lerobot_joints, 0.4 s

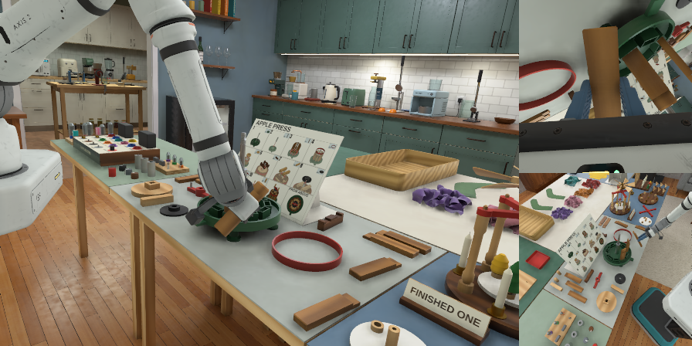R joints 27 50 107 73 57 62, 588 -71 125, 35 72 -60, -58 67 46, 35. Torso joints 533. Base. Camera 396 -820 428, 29 92 -26, 96 -28 7
{"j1.pos": 27.1, "j2.pos": 50.5, "j3.pos": 107.4, "j4.pos": 72.8, "j5.pos": 56.5, "j6.pos": 62.4, "grip.pos": 32, "t1.pos": 533.2, "forward.pos": 0.0, "left.pos": 0.0, "turn_left.pos": 0.0}

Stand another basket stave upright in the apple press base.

{"j1.pos": 23.0, "j2.pos": 47.1, "j3.pos": 129.2, "j4.pos": 103.3, "j5.pos": 66.6, "j6.pos": 23.8, "grip.pos": 23, "t1.pos": 533.2, "forward.pos": 0.0, "left.pos": 0.0, "turn_left.pos": 0.0}
